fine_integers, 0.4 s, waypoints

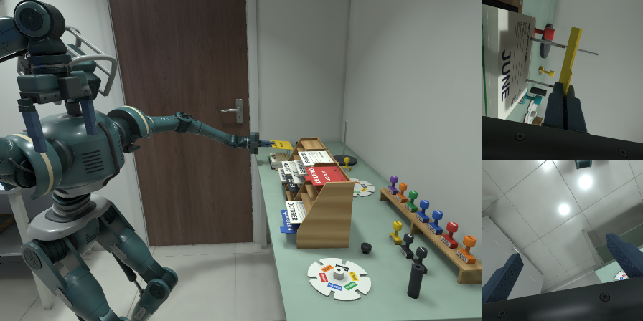R 356 -323 447, 0 0 -100, 0 100 0, 110. L 487 786 115, 94 33 -10, 10 3 99, 2. Base. Camera 878 -765 594, -33 88 -33, 94 33 -4
35627,-32264,44733,1,31413,3,11000,48707,78554,11508,10971,15417,13900,186,0,0,0

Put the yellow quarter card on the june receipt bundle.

35632,-32269,44727,2,31414,1,11000,48467,78517,11350,10962,15403,13905,0,-21,13,2
